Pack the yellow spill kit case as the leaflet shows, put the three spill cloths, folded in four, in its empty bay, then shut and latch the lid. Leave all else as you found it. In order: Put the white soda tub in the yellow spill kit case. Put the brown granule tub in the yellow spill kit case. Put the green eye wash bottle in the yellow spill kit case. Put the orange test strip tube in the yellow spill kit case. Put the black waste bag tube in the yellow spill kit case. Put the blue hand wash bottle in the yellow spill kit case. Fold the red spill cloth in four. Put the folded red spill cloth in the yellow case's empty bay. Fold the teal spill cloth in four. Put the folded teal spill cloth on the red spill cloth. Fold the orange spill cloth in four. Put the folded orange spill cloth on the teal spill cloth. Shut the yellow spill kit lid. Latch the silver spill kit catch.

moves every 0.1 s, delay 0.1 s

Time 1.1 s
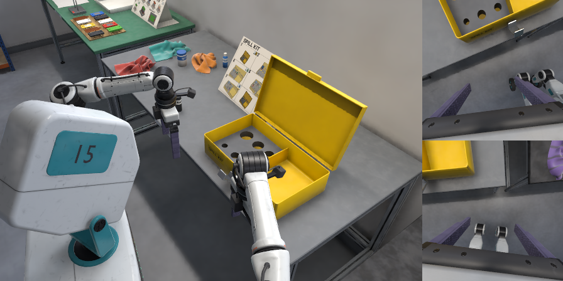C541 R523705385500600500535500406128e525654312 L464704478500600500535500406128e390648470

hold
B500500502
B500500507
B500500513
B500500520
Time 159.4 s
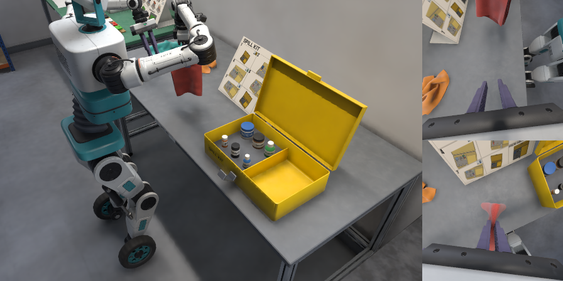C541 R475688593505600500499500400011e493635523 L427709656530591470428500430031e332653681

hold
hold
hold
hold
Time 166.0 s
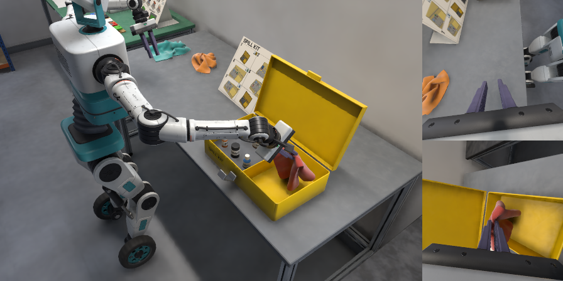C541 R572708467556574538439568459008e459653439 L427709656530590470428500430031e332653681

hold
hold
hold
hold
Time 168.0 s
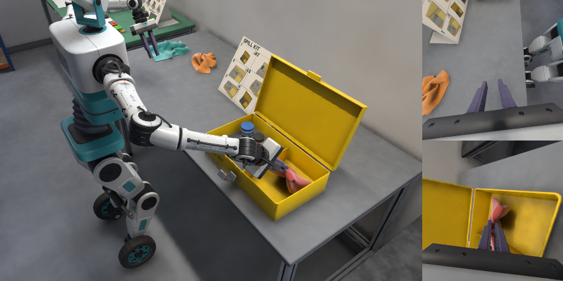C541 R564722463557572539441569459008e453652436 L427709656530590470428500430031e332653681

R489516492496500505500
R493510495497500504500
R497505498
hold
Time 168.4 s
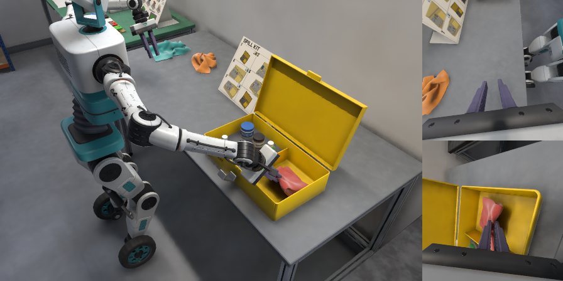C541 R559729459551579535435562456008e453652436 L427709656530591470428500430031e332653681

hold
hold
R499505499498500502500
R499510499497500504500
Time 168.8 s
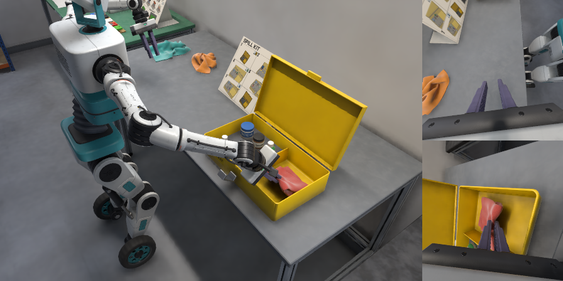C541 R559729459551579534435561456008e453652436 L427709656530591470428500430031e332653681

R499514500496500506500
R499516500495500508500
R500515500495500507500
R501513501496500505500
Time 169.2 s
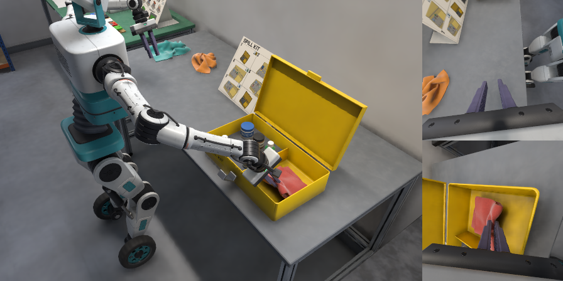C541 R558735459543585529429552452008e458652439 L427709656530591470428500430031e332653681

R501510500497500504500
R501506500
R501502500499500501500
hold
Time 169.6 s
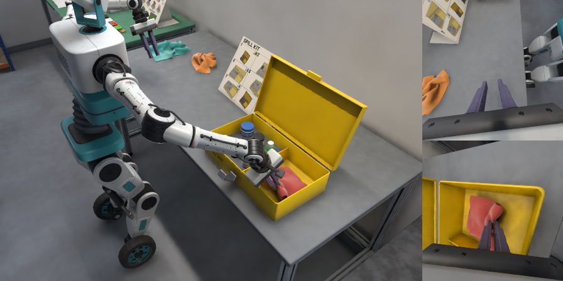C541 R559739459539588527427547450008e462653441 L427709656530591470428500430031e332653681

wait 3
R499500500500500501516
R498497499499500502518
R495490497497500504500
R492482495495500507500
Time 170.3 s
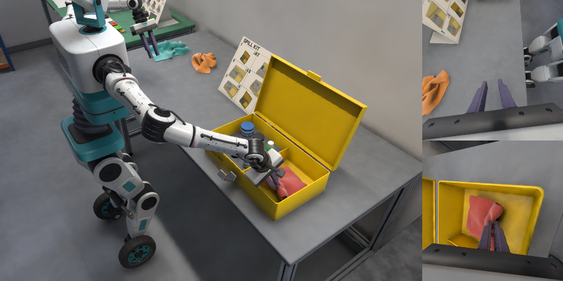C541 R558738459538589526426546450013e462653441 L427709656530591470428500430031e332653681

R490472494494500508500
R489465495494500509500
R488460498494499509500
R487459505493497509500
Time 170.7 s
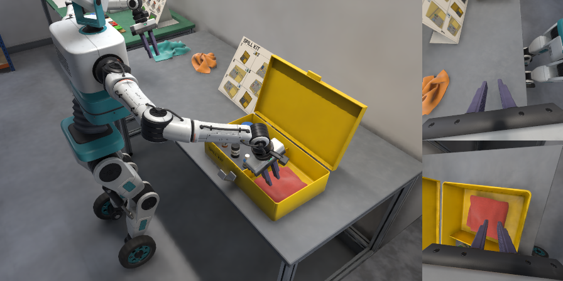C541 R554727457528594518422533447026e462652441 L427709656530591470428500430031e332653681

R486461515491495509500
R485463525490493509500
R484464529490492509500
R484466528490492509500
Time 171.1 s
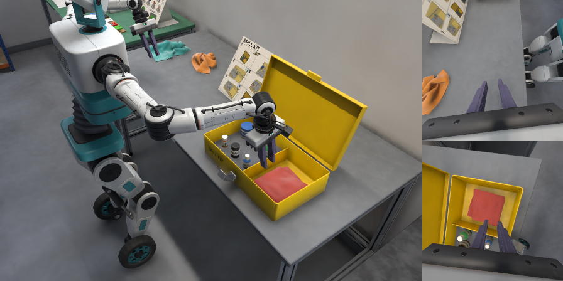C541 R548709463514599507423516439026e465652443 L427709656530591470428500430031e332653681

R487473522492494507500
R492482516495496505500
R496492508
R499498503500499501500
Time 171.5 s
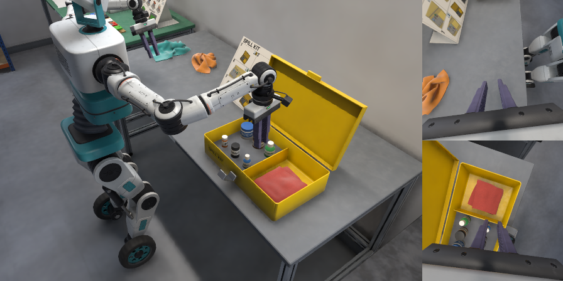C541 R543697472505600496428501431026e472651449 L427709656530591470428500430031e332653681

hold
hold
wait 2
R500501501
hold
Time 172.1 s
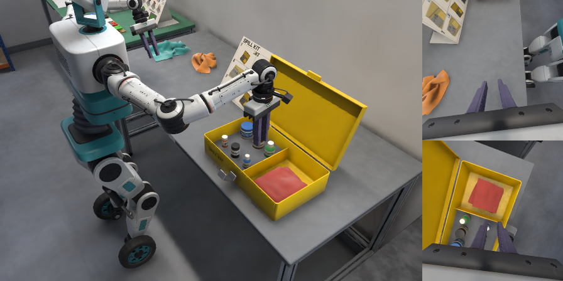C541 R542697473504600496428500430026e472651449 L427709656530591470428500430031e332653681

hold
hold
R494499508499496500503 L498500508501498501500
R487497518499491499506 L495500517503496503500
R480495527499487498500 L493501526504494505500
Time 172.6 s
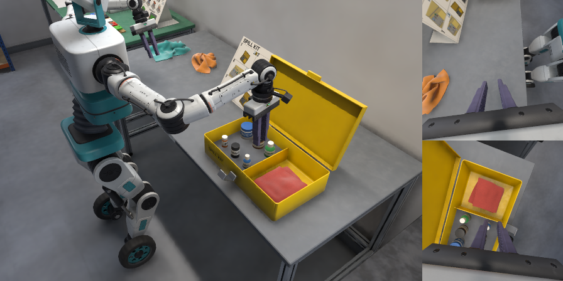C541 R541697474504600496430500429026e472651449 L427709658529591470429500429031e332653681

R475494533499484498509 L492501532504492505500
R473494536499483498500 L492500535505491506500
R473494537499483498504 L491500535505491506500
R473495537499483498500 L492502534505491506500
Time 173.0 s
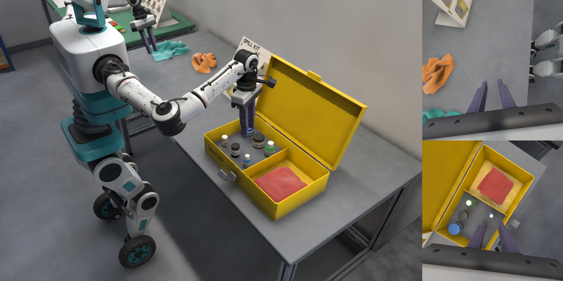C541 R531695488509599495448501415035e469651447 L423709671525595479438499422031e332653681

R473495537499483498500 L492503534505492506500
R475495534499483498500 L494505532505493506500
R477496532500482498504 L496507530504493505500
R480497530501482498500 L497509528503493505500
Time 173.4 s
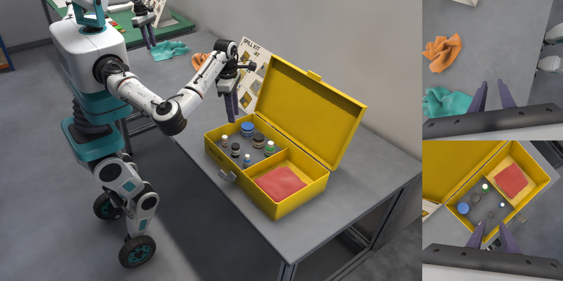C541 R520692503514599496471500404039e470651447 L420710686518598488448500415031e334652682

R481498528501483497500 L498510528502494504500
R482498527501483497500 L500511527502495504500e510499503
R482498527501483497503 L500512526503495504500e512498503
R482498527501483497500 L501512527503495504500
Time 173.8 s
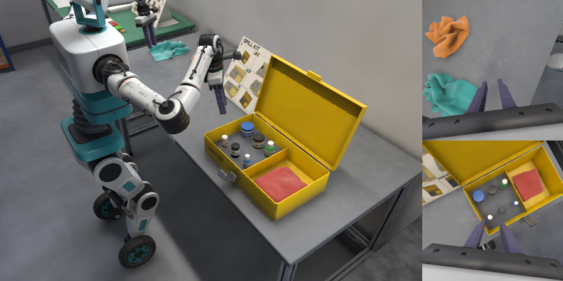C541 R511691516520598501498501400043e472651449 L419715698512599492456499410031e338653683

R481498527501483496500 L500513527503495504500
R481498527501483496500 L500513526502495504500
R481498527500483497504e509496510 L500512526502494504500
R482498527500483497500 L500512527503494504500
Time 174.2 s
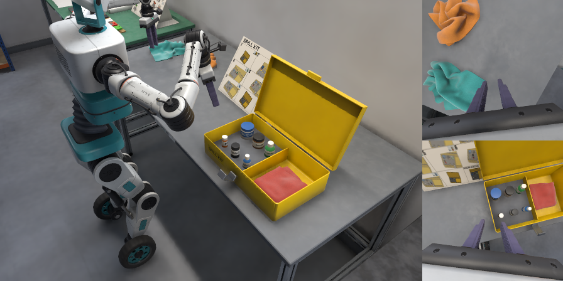C541 R503690527525597507524501403046e476651452 L419720709507600496463499407031e345653684

R482498526501484497500 L500512526503495504500
R486498520501487498500 L500509520502496503500
R491499513501492499500 L500505512502497502500
R495500506500496499500 L499503506
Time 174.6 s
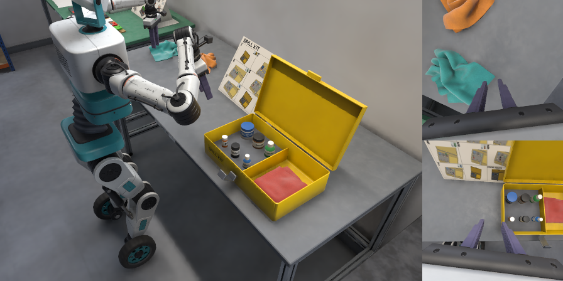C541 R495689539527595514547500412050e481649458 L418725721501600499471499404031e353655684

R498500502 L500501502
hold
hold
hold
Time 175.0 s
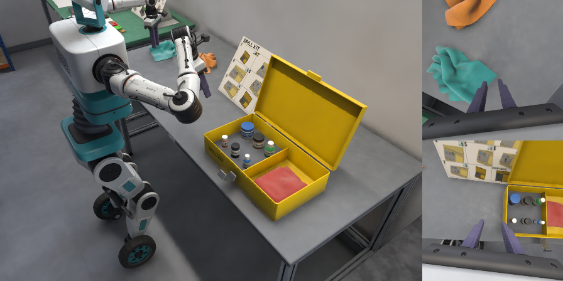C541 R494689540527595515549499413050e481649459 L418726721500600500471500404031e353655684

hold
R500500499
R501499499
hold
R500500500
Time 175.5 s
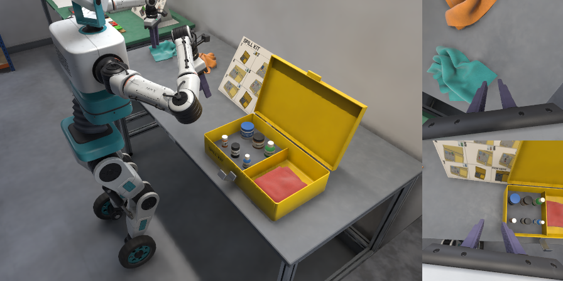C541 R494689540527595515549500413050e481649459 L418726721500600501471501404031e353655684

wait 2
L500509501500501500500
L501518502500503500503
L502528502500504500500
L502533503500505500500
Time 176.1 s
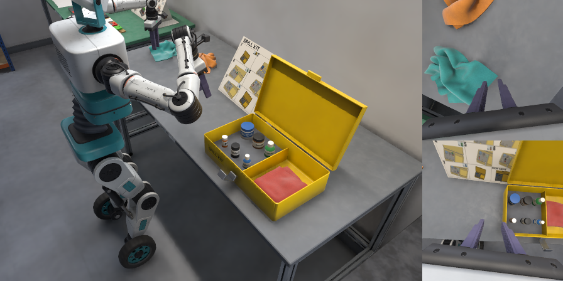C541 R494689540527595515549500413050e481649459 L419730722500600500469501405031e354656684

L502532502
L501526501
L500520501500501500500
L500515500
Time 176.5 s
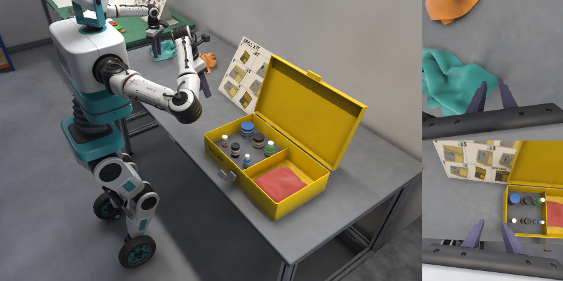C541 R494689540527595515549500413050e481649459 L419743723500600500465500406034e357662683

L501510500
L500505500e500498500
L500502500500500499497
hold
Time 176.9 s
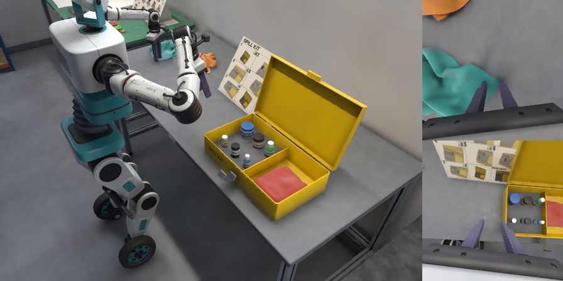C541 R494689540527595515549500413050e481649459 L419748723500600500464500407034e358663683

hold
hold
hold
hold
L500501500500500501497
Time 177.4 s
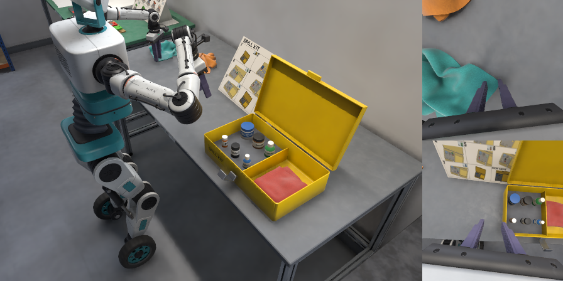C541 R494689540527595515549500413050e481649459 L419748723501600500464500407031e358663683

hold
L500501500
hold
L500501500500500500494
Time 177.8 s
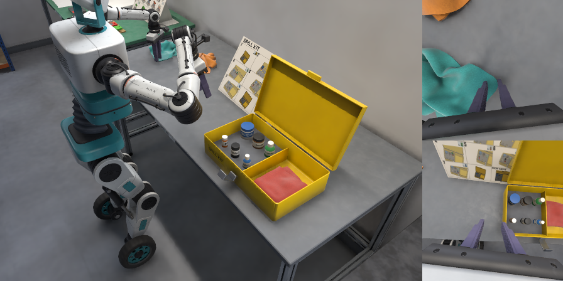C541 R494689540527595515549500413050e481649459 L419748723500600500464500407028e358663683

hold
hold
hold
L500501500500500500496
hold
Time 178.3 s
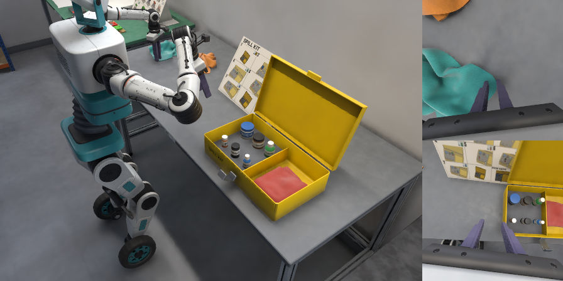C541 R494689540527595515549500413050e481649459 L419748723500600500464500407022e358663683

hold
hold
L499501500500500500494
hold
hold
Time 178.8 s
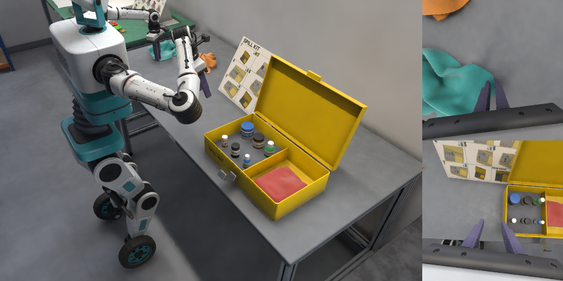C541 R494689540527595515549500413050e481649459 L419748723500600500464500407013e358663683

L500501500
L500501500500500500497
L500501500500500500497
hold
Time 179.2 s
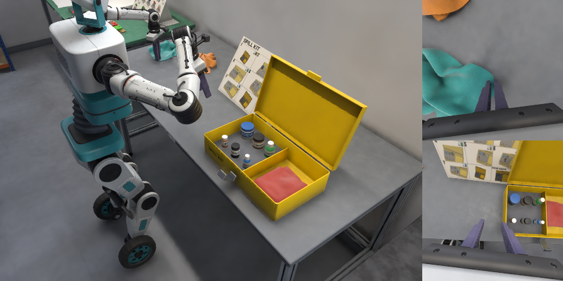C541 R494689540527595515549500413050e481649459 L419748723500600501464501407009e358663683

hold
L500501500500500500497
hold
L500501500500500500503
hold
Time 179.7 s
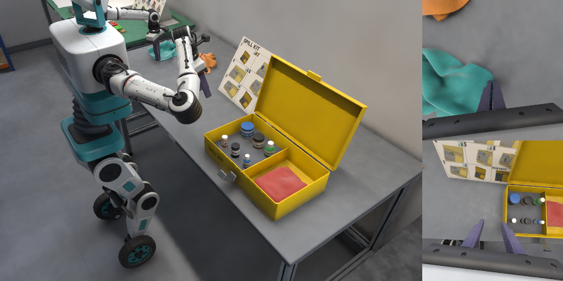C541 R494689540527595515549500413050e481649459 L419748723500600501464501407004e358663683

L500501500499500500495
hold
hold
hold
hold
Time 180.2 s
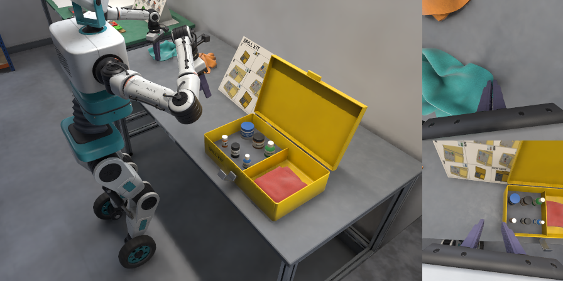C541 R494689539527595515549500413050e481649459 L419748723500600500464500407003e358663683

hold
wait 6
L500498500500500500510
L500493500500500500538
L501489501
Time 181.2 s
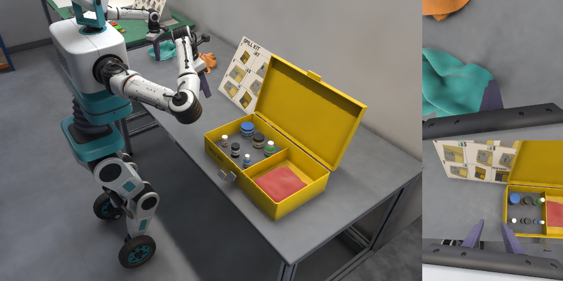C541 R494689540527595515549500413050e481649459 L419747723500600500464500407000e358663683

L501487503500500500540
L501490503500500500531
L501494502
L501497501
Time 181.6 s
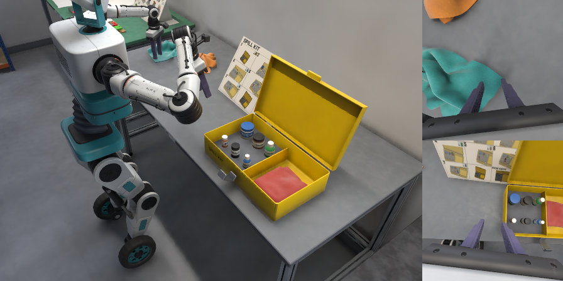C541 R494689540527595515549500413050e481649459 L419743724500600500464500407052e358661683

hold
hold
hold
L501504500
L501509501
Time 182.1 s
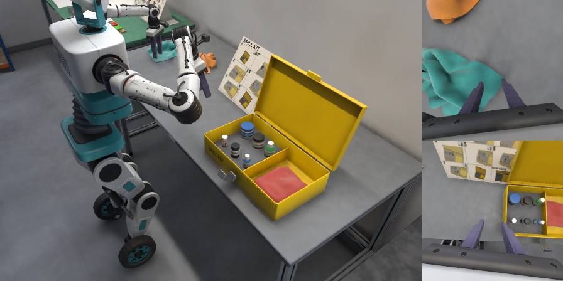C541 R494689540527595515549500413050e481649459 L419742724500600500464500407052e358661683

L501512502
L501512502
L501509501
L500505500
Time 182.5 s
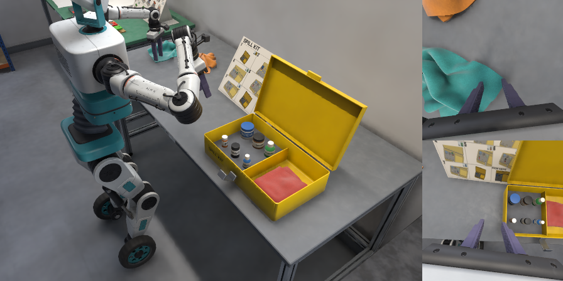C541 R494689540527595515549500413050e481649459 L420747724500600500464500407052e360663683

L500502500
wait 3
L500501500500500500493
hold
hold
L500501500500500500504
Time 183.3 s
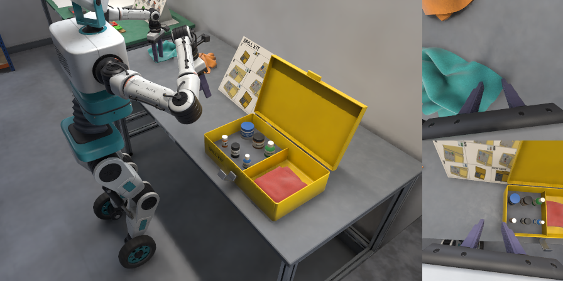C541 R494689540527595515549500413050e481649459 L420748724500600500464500407052e360663683

hold
hold
L500501500500500500494
hold
